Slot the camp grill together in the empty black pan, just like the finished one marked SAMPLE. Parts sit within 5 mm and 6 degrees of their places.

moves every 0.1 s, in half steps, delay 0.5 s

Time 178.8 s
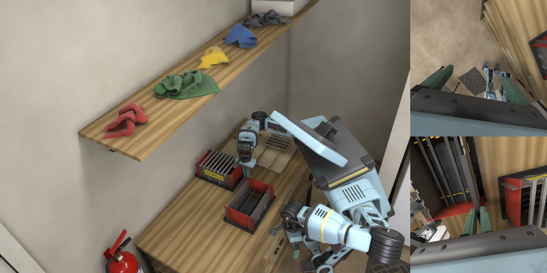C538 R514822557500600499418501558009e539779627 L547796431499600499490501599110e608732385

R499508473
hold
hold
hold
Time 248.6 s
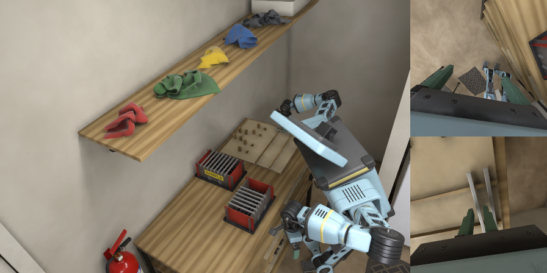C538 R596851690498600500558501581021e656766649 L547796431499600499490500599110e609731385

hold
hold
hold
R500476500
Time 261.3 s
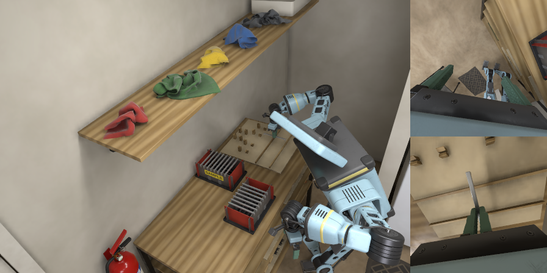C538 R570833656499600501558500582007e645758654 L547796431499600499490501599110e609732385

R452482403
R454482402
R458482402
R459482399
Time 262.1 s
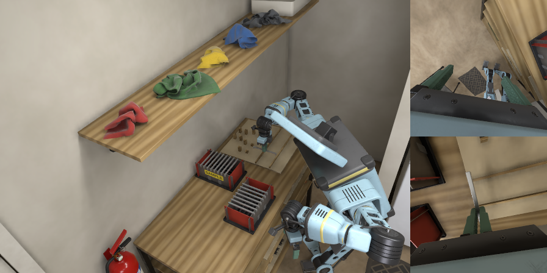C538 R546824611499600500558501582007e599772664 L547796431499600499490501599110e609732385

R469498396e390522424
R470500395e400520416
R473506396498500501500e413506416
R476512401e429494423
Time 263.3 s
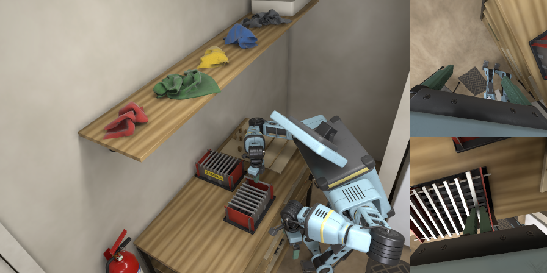C538 R527824550499600499558502582007e539785626 L547796431499600499490501599110e608732385

R502524499
R500522500
R500522500
R500520500
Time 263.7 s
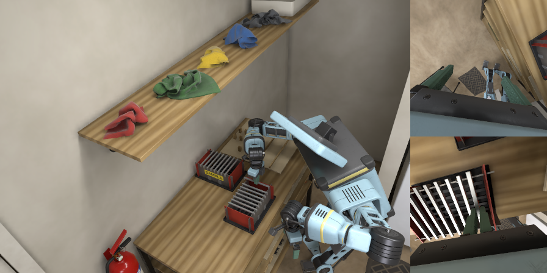C538 R527824550498600498558502581007e539785626 L547796431499600499490501599110e609732385

R500512500
hold
hold
R500500500
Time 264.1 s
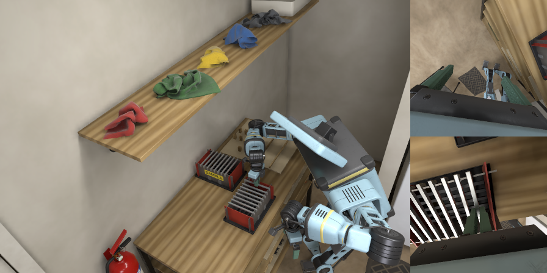C538 R527829549498600499557502582007e539788626 L547796431499600499490500599110e609732385

hold
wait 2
R500500500500500500510
hold
hold
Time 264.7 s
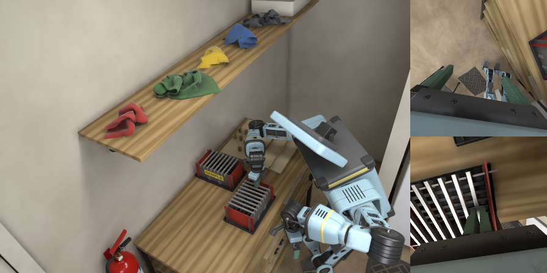C538 R527831549498600499557502582007e539789626 L547796431499600499490500599110e609732385

hold
R500494500
R500476500
R497454495500500500540
R491434480500500500540e480448477
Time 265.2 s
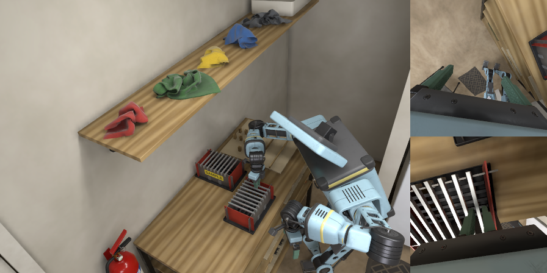C538 R527831549498600499557502582017e539789626 L547796431499600499490500599110e609732385

R485424465500500500540e473432465
R478424448500500500540e470422448
R474426439501500497540e471428436
R474426437500500500540e478426437
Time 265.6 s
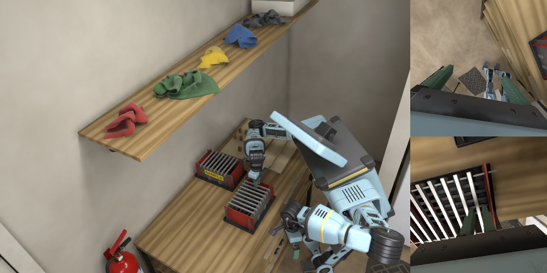C538 R527825549498600498557502582019e538786625 L547796431499600499490500599110e609732385

R477438444500500500533e486438446
R484452459
R490470474
R495484487
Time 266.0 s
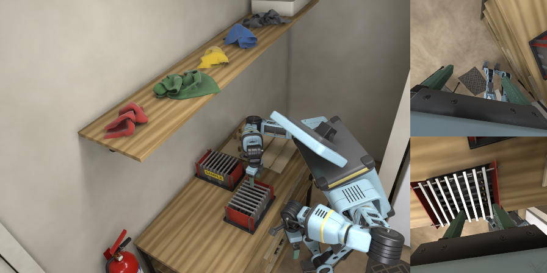C538 R523811540499600499556502583070e534774618 L547795431499600499490501599110e609732385

hold
hold
hold
hold
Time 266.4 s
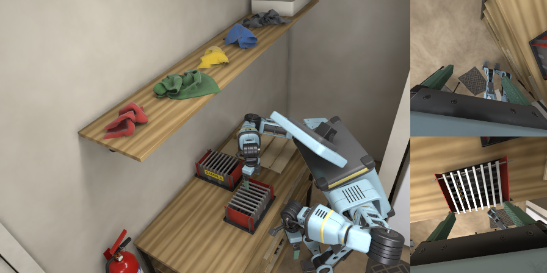C538 R519798529499600499556501583110e530761604 L547796431499600499490501599110e609732385

hold
hold
hold
hold
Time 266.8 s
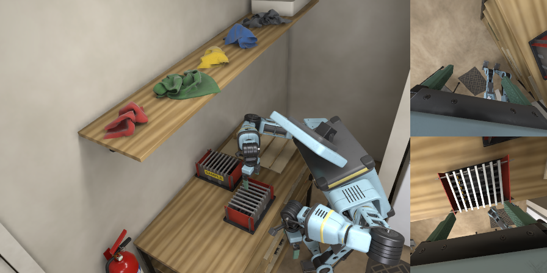C538 R519797528499600499556501583110e530760604 L547796431499600499490500599110e609732385

hold
hold
hold
hold
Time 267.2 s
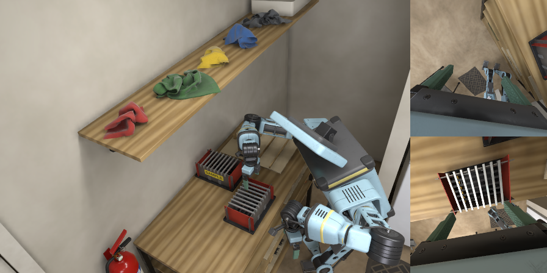C538 R519797528499600499556502583110e530760604 L547796431499600499490500599110e609732385

hold
hold
hold
hold
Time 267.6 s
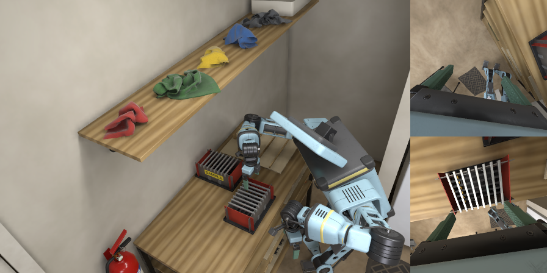C538 R519797528499600499556502583110e530760604 L547796431499600499490500599110e609732385

done
